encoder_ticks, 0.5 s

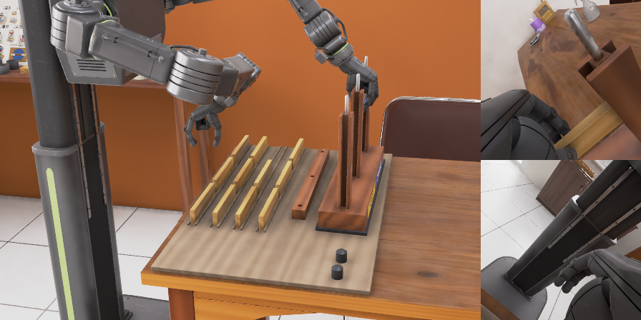R joints 77 19 -103 110 -70 80 85, 273 -15 896, 0 0 -100, -100 -4 0, 43, tips 13 12 104, 19 67 105, 6 68 105, -9 34 56, -18 32 50. L joints 103 25 -121 86 64 -51 78, 637 101 976, 1 0 -100, -100 -3 -1, 6, tips 13 -27 104, 19 -46 105, 4 -46 105, -9 -36 47, -18 -35 43. Torso joints 752. Base. Camera 828 -1475 1479, -28 88 -38, 96 29 -3
2925,2267,880,3303,1253,2954,3012,43,13,12,104,19,67,105,6,68,105,-9,34,56,-18,32,50,3221,2327,674,3023,2775,1467,2941,6,13,-27,104,19,-46,105,4,-46,105,-9,-36,47,-18,-35,43,752,0,0,2048

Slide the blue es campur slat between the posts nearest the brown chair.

2926,2268,881,3305,1253,2955,3013,43,13,11,104,19,68,105,6,68,105,-9,34,56,-18,32,50,3071,2277,633,2923,2629,1551,3044,0,15,-42,99,19,-38,102,5,-40,102,-9,-36,47,-18,-35,43,751,0,0,2048
